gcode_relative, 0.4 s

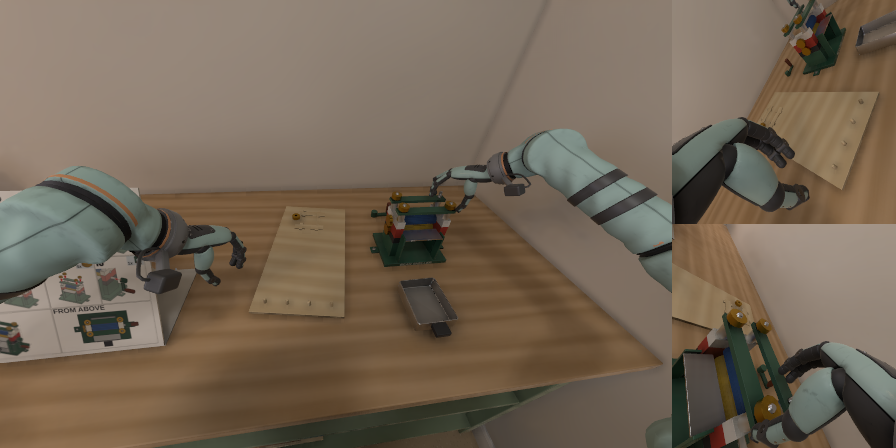R 563 -416 180, 15 8 -99, 86 49 17, 58, tips 12 4 105, 20 75 106, 5 74 105. L 460 85 162, 0 0 -100, -76 65 0, 30, tips 12 -18 105, 20 -61 105, 5 -61 105. Base. Camera 174 -23 475, 75 -22 -63, -24 -97 4

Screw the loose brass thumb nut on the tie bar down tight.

T1 G91 G1 X-3.8 Y-2.0 Z-1.3 A-1.4 B2.5 C0.0 S39.4
T1 M100 (thumb) -0.3 10.5 0.0
T1 M100 (index) 0.0 -11.3 0.0
T1 M100 (middle) 0.0 -11.6 0.0
T2 G91 G1 X-0.4 Y-0.3 Z0.2 A0.0 B0.0 C0.0 S29.9
